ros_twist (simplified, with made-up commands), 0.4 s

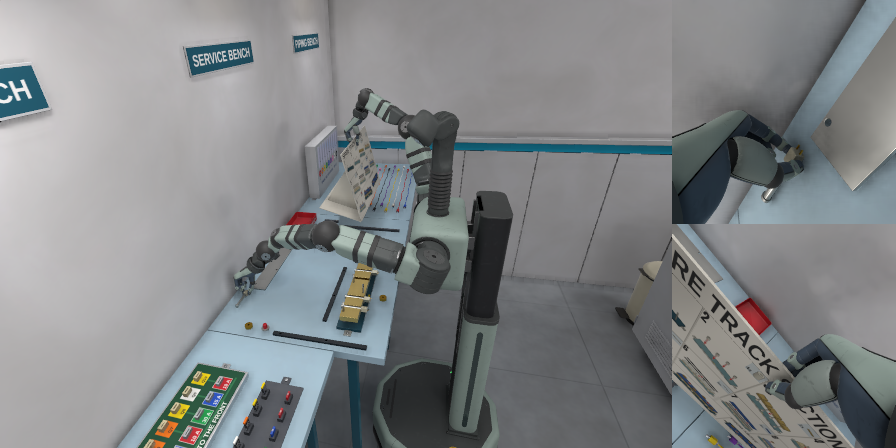R 419 -483 385, -25 0 -97, 97 0 -25, 0, tips 13 32 104, 18 42 105, 3 43 105, -10 42 102. L 706 136 12, 1 20 -98, -100 0 -1, 2, tips 12 -29 104, 13 -49 105, 5 -37 60, -9 -34 53. Base. Camera 75 1046 842, 25 -84 -48, -97 -26 -6

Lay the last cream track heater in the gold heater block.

right_twist: {linear: {x: 0.001, y: -0.001, z: 0.000}, angular: {x: 0.00, y: 0.00, z: 0.00}}
right_gripper: {position: 0.000}
right_thumb: {thumb_x: 0.000, thumb_y: 0.000, thumb_z: 0.000}
right_index: {index_x: 0.000, index_y: 0.000, index_z: 0.000}
right_middle: {middle_x: 0.000, middle_y: 0.000, middle_z: 0.000}
right_ring: {ring_x: 0.000, ring_y: 0.000, ring_z: 0.000}
left_twist: {linear: {x: -0.031, y: 0.003, z: 0.088}, angular: {x: -0.03, y: 0.01, z: -0.24}}
left_gripper: {position: 0.000}
left_thumb: {thumb_x: 0.000, thumb_y: 0.000, thumb_z: 0.000}
left_index: {index_x: 0.000, index_y: 0.004, index_z: -0.001}
left_middle: {middle_x: 0.000, middle_y: -0.001, middle_z: -0.008}
left_ring: {ring_x: 0.000, ring_y: 0.000, ring_z: -0.004}
cmd_vel: {linear: {x: 0.000, y: 0.000}, angular: {z: 0.000}}
